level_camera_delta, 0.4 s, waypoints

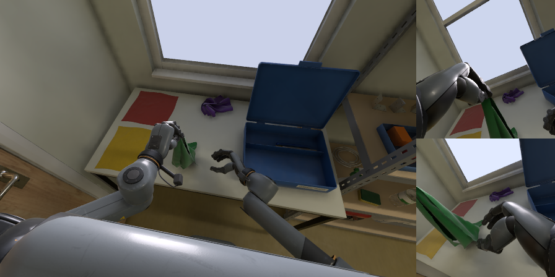R 27 650 321, -85 50 15, 18 0 98, 35, tips 17 21 123, 26 72 124, 6 72 124, -15 73 121. L -93 477 336, 30 75 59, 1 61 -79, 0, tips 12 -46 122, 23 -42 122, 6 -56 128, -13 -48 121. Base. Head 10 56. Camera 1558, 0 83 56, 100 0 0

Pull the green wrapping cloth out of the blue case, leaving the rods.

R481506483501506504487t500508500i500494500m500492500r500493500 L500500500t509478490i499509496m500514493r500500500 B500500500
